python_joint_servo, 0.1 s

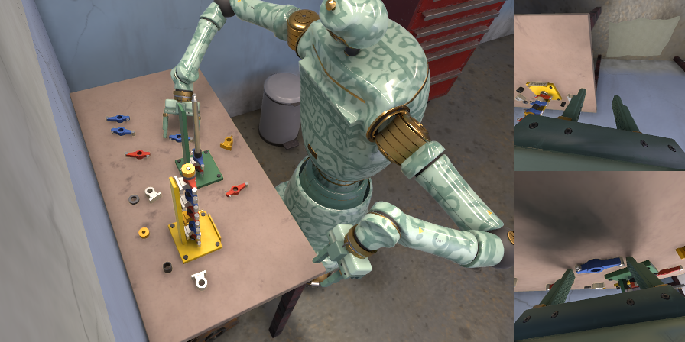R joints 95 68 -111 104 119 -29 -41, 531 -260 18, 33 59 -73, -87 49 -1, 94. L joints 142 108 -116 138 110 -97 50, 403 403 179, 41 -8 -91, 21 98 1, 48. Torso joints 193. Base. Camera 759 621 1018, -32 -51 -80, -90 44 8
right.servo_j([1.651, 1.194, -1.929, 1.821, 2.084, -0.502, -0.714])
right.gripper.move(0.094)
left.servo_j([2.479, 1.881, -2.024, 2.413, 1.921, -1.691, 0.870])
left.gripper.move(0.048)
torso.move(0.193)
base.move(0.000, 0.000, 0.000)

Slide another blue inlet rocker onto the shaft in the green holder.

right.servo_j([1.649, 1.195, -1.928, 1.820, 2.086, -0.502, -0.717])
right.gripper.move(0.054)
